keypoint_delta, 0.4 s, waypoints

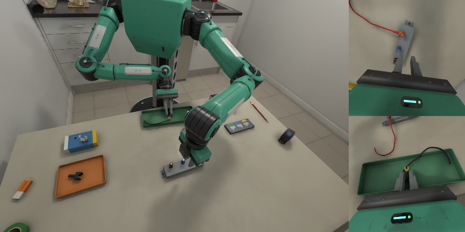R 21 586 582, 17 65 -74, -97 -2 -24, 13. L 98 510 272, 0 100 1, 47 1 -88, 21. Camera 608, 6 72 69, 100 -9 0

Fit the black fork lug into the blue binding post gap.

R500501500488500497513500503 L500500500
